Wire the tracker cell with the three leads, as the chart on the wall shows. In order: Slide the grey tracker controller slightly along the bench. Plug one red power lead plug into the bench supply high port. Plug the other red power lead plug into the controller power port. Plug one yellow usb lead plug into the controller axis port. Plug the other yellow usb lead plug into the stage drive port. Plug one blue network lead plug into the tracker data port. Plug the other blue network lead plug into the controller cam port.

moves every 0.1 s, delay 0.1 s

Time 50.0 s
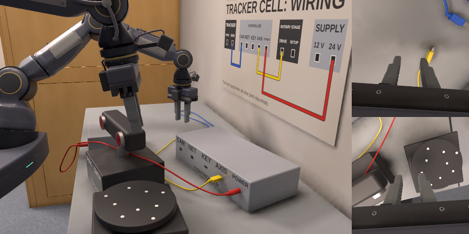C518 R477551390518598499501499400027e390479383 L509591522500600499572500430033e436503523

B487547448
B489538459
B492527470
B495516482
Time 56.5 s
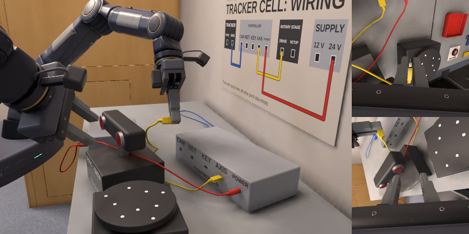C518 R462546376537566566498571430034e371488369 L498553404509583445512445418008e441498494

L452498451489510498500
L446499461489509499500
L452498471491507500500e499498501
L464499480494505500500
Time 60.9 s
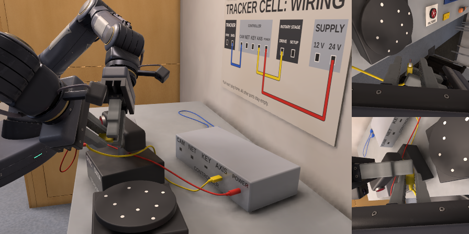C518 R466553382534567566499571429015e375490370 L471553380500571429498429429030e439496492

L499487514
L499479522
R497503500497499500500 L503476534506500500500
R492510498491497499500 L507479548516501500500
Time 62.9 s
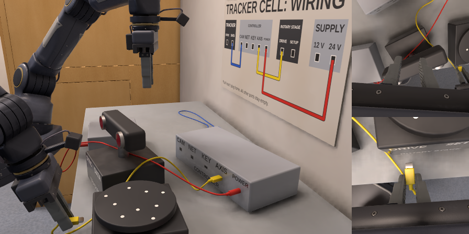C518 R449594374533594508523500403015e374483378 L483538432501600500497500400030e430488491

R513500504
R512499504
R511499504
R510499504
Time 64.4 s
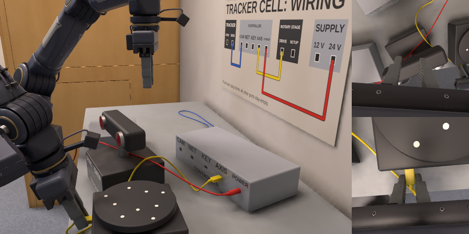C518 R455594375532595507523499403015e379485380 L483538432501600500497500400030e431488491

R498499501
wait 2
R498499501500500500512 L498499501500500500503
hold
L499500501
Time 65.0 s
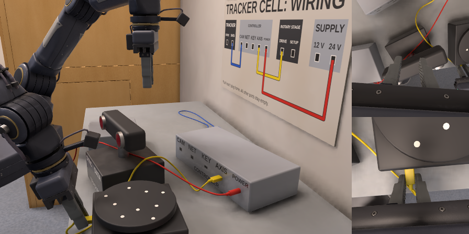C518 R455594375532594507523499403015e379484380 L483538432501600500497500400030e430488491

L499500501
hold
hold
R499496500 L502502505500501500500
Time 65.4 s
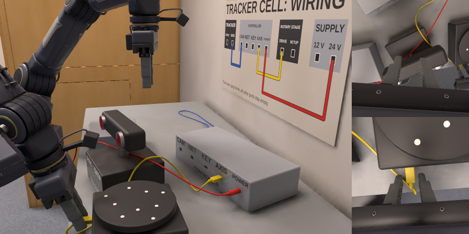C518 R454594375532595507523499403027e379484380 L482538432501600500497500400033e430488491

R498490500 L506506513500504500500
R496481500 L513514526501509499500
R494470500 L522522541502514499500e511504525
R493463500 L528528551502517500500
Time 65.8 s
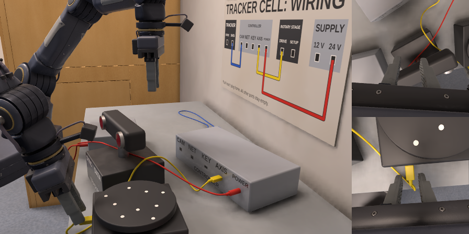C518 R453587374532595507523499403027e374481382 L488544442502600502485502401033e433488498

R493459499 L530530556502519500500
R494462499 L531532558503520500500
R495470500501500500500 L532532558503520499500
R498481501 L533533557502520499500
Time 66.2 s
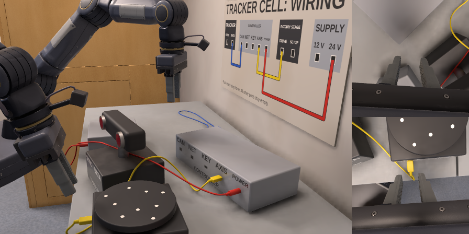C518 R450572374532594507523499403027e365476384 L502557465503600504458505409033e438492510

L532531556502520499500
L532532558503520498500
R499500500 L531532557503520498500
L531532557502520498500
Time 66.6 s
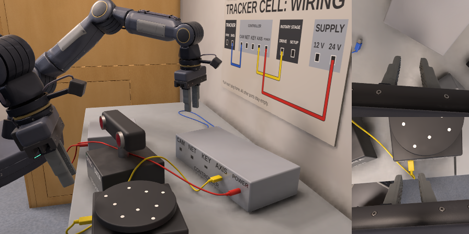C518 R451570374532594507523500403027e364476384 L516571488506600506434509425033e443498519

L533532557502520498500e516529523
L532532556502520498500
L531531554502519498500
R499499500 L525525545501516497500
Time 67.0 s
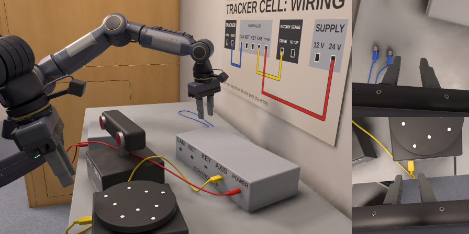C518 R451570374532594507523500403027e364476384 L529584511510599506416512447033e449510528

L518518533501512498500
L510508517501507499500
L504503506
hold
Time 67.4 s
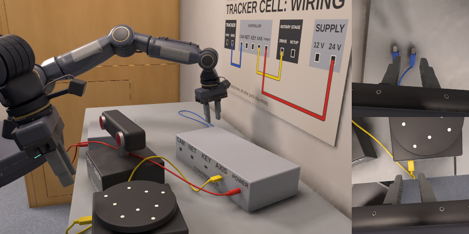C518 R451570374532594507523500403027e364476384 L535590521512599506411513457033e452517530

hold
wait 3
R499500499 L498498498
hold
hold
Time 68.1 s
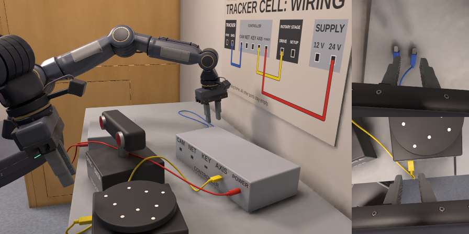C518 R451570374532595507523500403027e364476384 L535589520512599506411514457033e452517530

hold
L499504500
L499509500500499499500
L498517500
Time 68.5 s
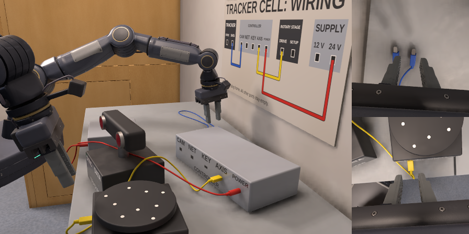C518 R451570374532594507523500403027e364476384 L535591520512599506411514457033e452517530

L498520500
L498521500
L499517500
L499513500
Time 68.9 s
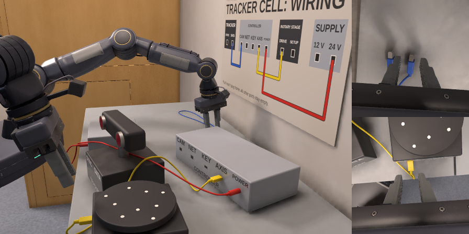C518 R451570374532595507523500403027e364476384 L535600520513599506411514456033e453520531

L499508500
L499503500
hold
hold
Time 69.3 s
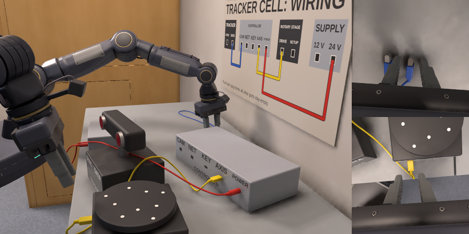C518 R451570374532594507523500403027e364476384 L535602520513599506411514456033e453521531

hold
R498499499500500500507 L499499499500500500467
hold
hold
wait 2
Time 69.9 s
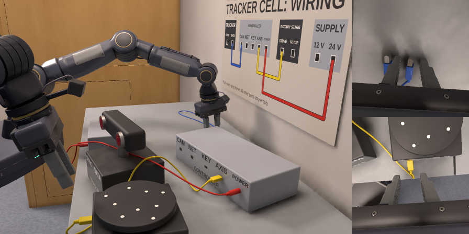C518 R450570374532595507523500403034e364476384 L535602520513599506411514456025e453521531

hold
hold
hold
R497500504503499501500 L499495500
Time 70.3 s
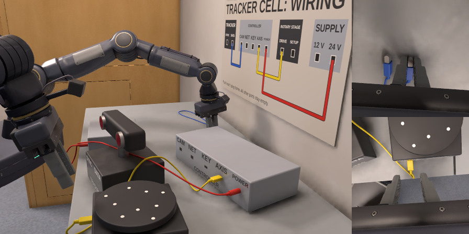C518 R450570374532595507523500403034e364476384 L535602520513599506411514456011e453521531

R492500509508499502500 L499489500
R483501518516498504500 L492478496499498500500
R474501530526497506500 L480468488498494502500
R466501539534496509500 L465464477497490505500
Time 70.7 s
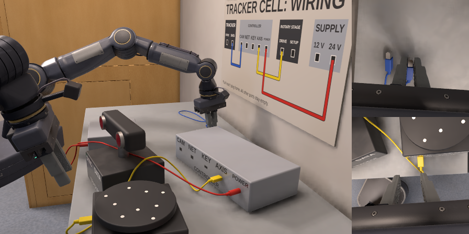C518 R445570381526592528525522406034e362477380 L532595518512599505413513453011e451515531

R463500543538496510500 L451469467495486508500e481466503
R467502542535496510500 L443473462493484510500
R475507541529497508500 L439474460492482510500
R485511533518498505500 L440474459491482509500
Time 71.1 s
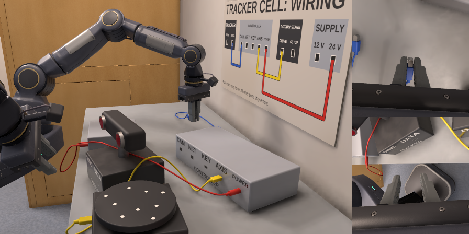C518 R432572398513571569524565428034e363482372 L510583504500600498424499435011e441500533

R494510522 L440474458491482509500
R498506510 L441473459491482509500
R499503504 L440472458490482508500
L442473458489483507500
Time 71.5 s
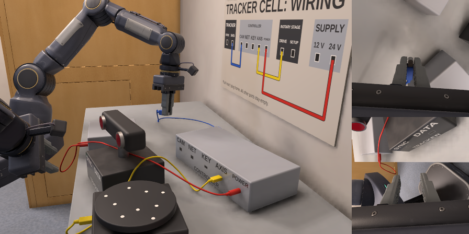C518 R431575404511567574523570433034e366484371 L486572487491598485445482419011e428487534

L441473457489482506500
L443474458489482506500
L443473458488482505500
L444473457488483504500
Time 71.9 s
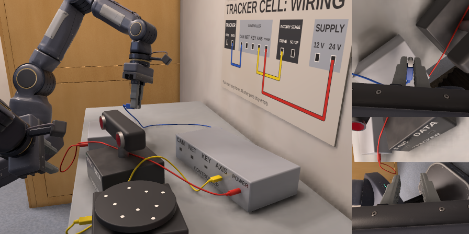C518 R431575404511567573523570433034e366484371 L463562470490594468468466411011e412477535

L444473455488482503500
L445481454488482503500
L445491452487481502500
L454503447486481501500
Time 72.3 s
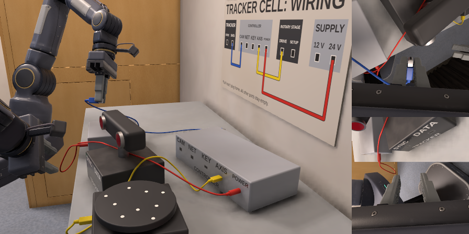C518 R431575404511567573523570433034e366484371 L440554451497587451493451413011e397471536

L472511441486480499500
L490516440487482499500
L502518448489486499500
L507520456492489499500
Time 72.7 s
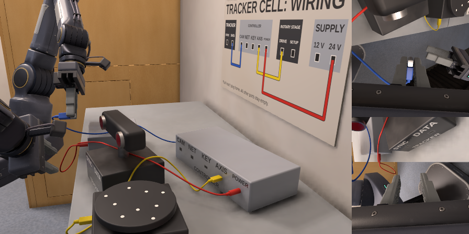C518 R431575404511567573523570433034e366484371 L434560429512578438513437423011e405472527

L508526462493490498500
R499499501 L508537467494491498500
L507543473495493498500
L506537480496495498500
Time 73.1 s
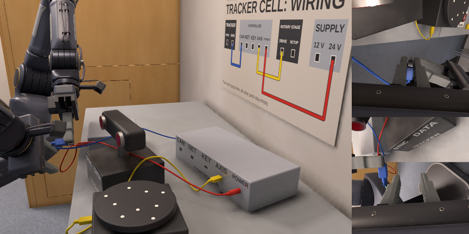C518 R431575404512567573523570432034e366484371 L436575415520572434521431431011e409472502

L505525488498496498500e498507456
L503513495e497504474
Le498502490
hold
